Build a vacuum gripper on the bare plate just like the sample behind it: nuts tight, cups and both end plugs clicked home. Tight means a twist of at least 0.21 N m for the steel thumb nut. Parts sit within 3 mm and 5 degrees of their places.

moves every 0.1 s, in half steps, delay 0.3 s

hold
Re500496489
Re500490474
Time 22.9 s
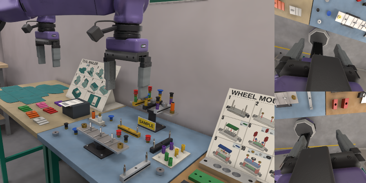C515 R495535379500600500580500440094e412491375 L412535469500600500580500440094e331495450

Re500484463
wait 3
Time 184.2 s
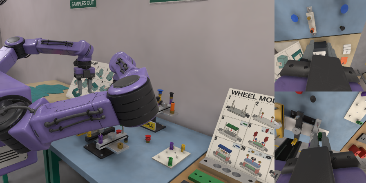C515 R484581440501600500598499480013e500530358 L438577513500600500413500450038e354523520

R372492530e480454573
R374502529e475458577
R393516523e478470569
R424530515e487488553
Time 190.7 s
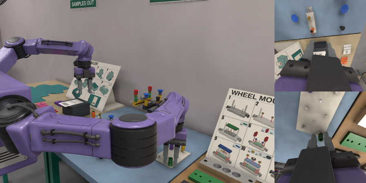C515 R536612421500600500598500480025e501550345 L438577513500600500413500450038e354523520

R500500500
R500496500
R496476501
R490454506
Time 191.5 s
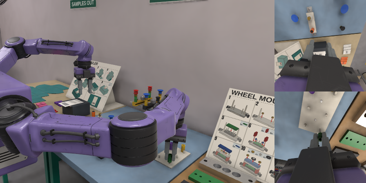C515 R534606423500600501598501480014e501548345 L438577513500600500413500450038e354523520

R409442562e505468539
R406446566e505466545
R403452565
R402454567
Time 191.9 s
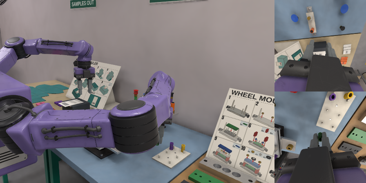C515 R519594433500600500598500480014e502542350 L438577513500600500413500450038e354524520

R402458567
R402460567
R400464568e490458571
R400466568e487462574
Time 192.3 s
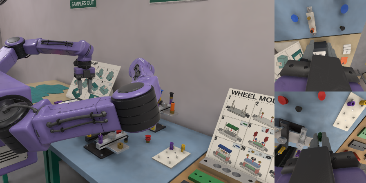C515 R502585444500600500598500480014e502534360 L438577513500600500413500450038e354523520

R398472569e482464578
R398478569e476464581
R400488568e474470581
R409498562e473478578
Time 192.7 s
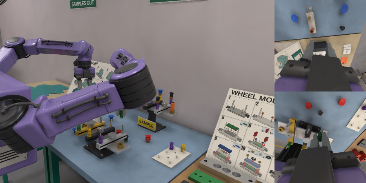C515 R484579456500600500598500480014e499527374 L438577513500600500413500450038e354523520

R432514546e481492559
R458526530e491504538
R482524514
hold
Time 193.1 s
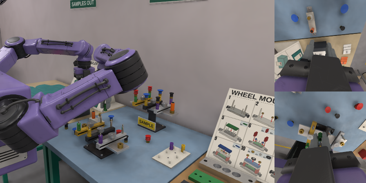C515 R468578466500600500598500480014e495523385 L437577513500600500413500450038e354523520

hold
hold
hold
R499504498
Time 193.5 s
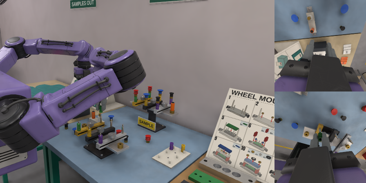C515 R465581469499600500598501480014e494523390 L438577513500600500413500450038e354523520

R499508498
R499514498
R499518498
R500528500
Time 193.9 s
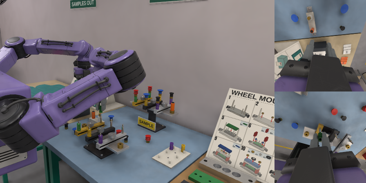C515 R465582469500600500598501480014e494523390 L438577513500600500413500450038e354523520

R500538500
R500542500
R500538500e508520503
R500532500e508520503
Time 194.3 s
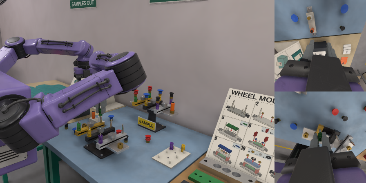C515 R465587469499600500598501480014e495525391 L437577513500600500413500450038e354523520

R500526500e508520503
R500516500e504510500
hold
hold
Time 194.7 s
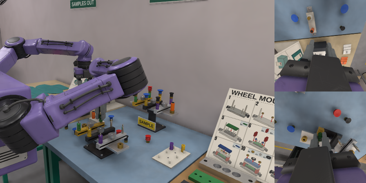C515 R465593469500600500598500480014e496528391 L438577513500600500413500450038e354523520

R500500500500500500511
hold
hold
hold
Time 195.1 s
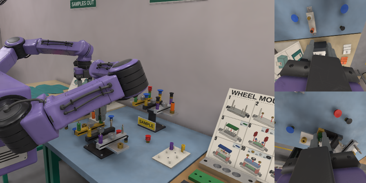C515 R465594469500600500598501480025e496529391 L438577513500600500413500450038e354523520

R500496500
R500476500
R502452499
R517426495
R539414489e494472470
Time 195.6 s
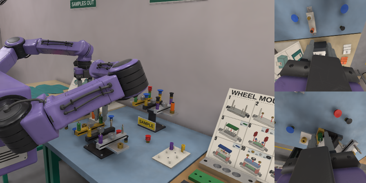C515 R465593469499600500598501480025e496528391 L438577513500600500413500450038e354523520

R570428481e505488459
R597456474e516506453
R615486469e521520451
R619508470e523530454
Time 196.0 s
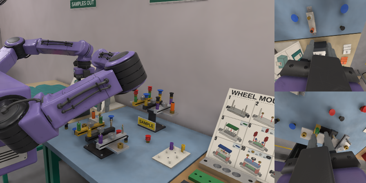C515 R469581468500600501598501480025e495524388 L437577513501600500413500450038e354524520

R619524470e522538459
R617532470
R615540469
R615544469
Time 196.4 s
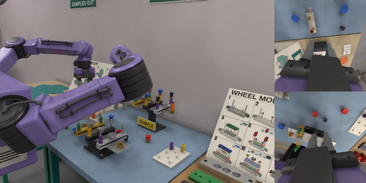C515 R492579462499600501598501480025e499528378 L438577513500600500413500450038e354523520

R613548470
R609550471e513542484
R607554472e513546488
R605558473
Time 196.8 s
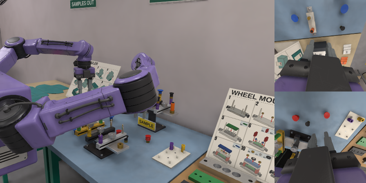C515 R512586457499600500598501480025e502534374 L438577513501600500413500450038e354524520

R602562474
R592564476
R568558481
R543548489500500496500
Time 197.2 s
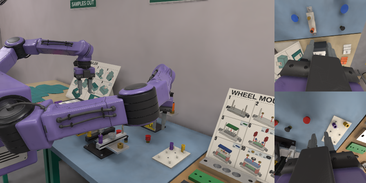C515 R532596452499600500598501480025e504542373 L438577513501600500413500450038e354523520

R520530496
hold
hold
hold
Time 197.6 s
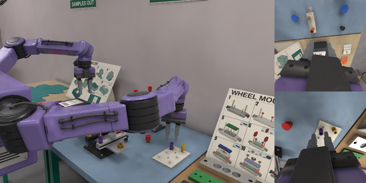C515 R541606449500600500598500480025e505546374 L438577513500600500413500450038e354524520

R498514501
R496528501
R496534501501502502500
R498528501
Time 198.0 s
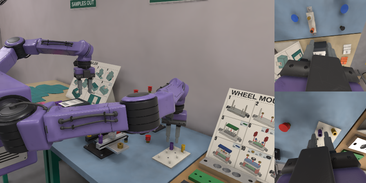C515 R541606450501600500598500480025e505546374 L438577513500600500413500450038e354523520

R500518500
hold
hold
hold
